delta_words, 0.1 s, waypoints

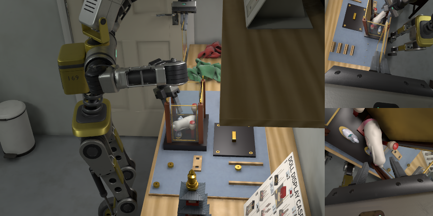R -10 1019 1567, 31 90 -30, 69 -43 -58, 58. L 55 771 1902, -8 84 -53, -99 -1 14, 3. Base. Camera 1186, -3 54 84, 100 6 0

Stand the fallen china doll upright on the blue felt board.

R right 1 down 16 near 6 ccw 1 tipright 1 L up 1 tipaway 0 close 3
